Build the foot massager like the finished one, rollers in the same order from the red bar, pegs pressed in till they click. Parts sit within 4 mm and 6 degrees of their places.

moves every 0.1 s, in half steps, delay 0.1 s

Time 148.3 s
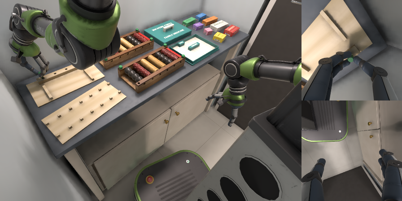C550 R584656372489598518450479584126t500425646i512574647m488574647e617548317 L388622389500600500400500507004t500512645i512491647m488490647e468549331

L549412495
L586434492
L614460489t500490496i500508497m500509496
L634484488t500489495i500509496m500510495
L642494487t500488495
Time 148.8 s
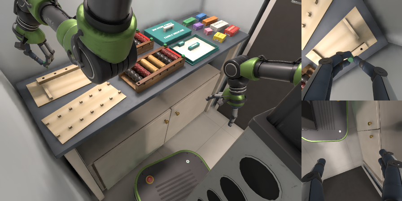C550 R584656372489598518450479584126t500425646i512574647m488574647e617548317 L401609388499600500400499507004t500512645i512491647m488490647e477553325

L644498485i500510496m500510496
L644500485
L642500487
L642500487
L642500487
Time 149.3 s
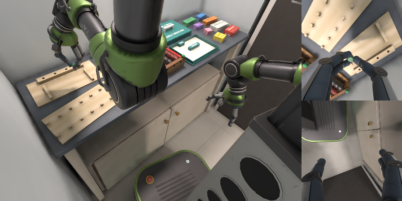C550 R584656372489598518450479584126t500425646i512574647m488574647e617548317 L430609386499600500400499507003t500511645i512491647m488491646e492557312

L641500486
L641500486
L642500487
L642500487
L642500487
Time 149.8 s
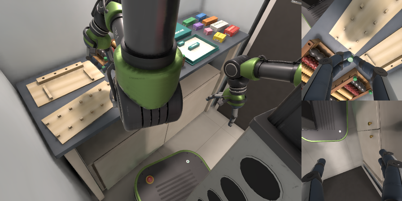C550 R584656372489598518450479584126t500425646i512574647m488574647e617548317 L459609384499600500400499507003t500511645i512491647m488491646e498557300

L638500489
L632502486
L611506489
L587510493
L556520495
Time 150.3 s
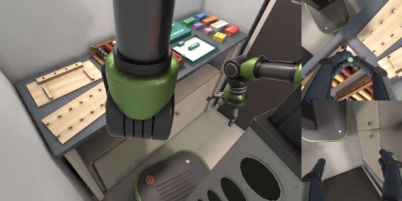C550 R584656372489598518450479584126t500425646i512574647m488574647e617548317 L485609381499600501400499507003t500511645i512491647m488491646e496557294

L533524499
L514520499
hold
hold
hold
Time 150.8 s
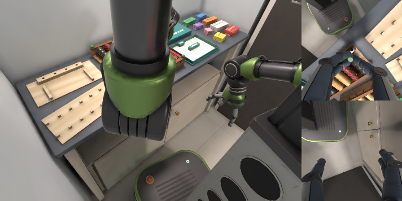C550 R584656372489598518450479584126t500425646i512574647m488574647e617548317 L491613381500600500400500507003t500511645i512491647m488491646e495557294

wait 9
L498502499
Lt500489495i500511495
hold
L500500500
hold
Lt500493498i500508497m500507498
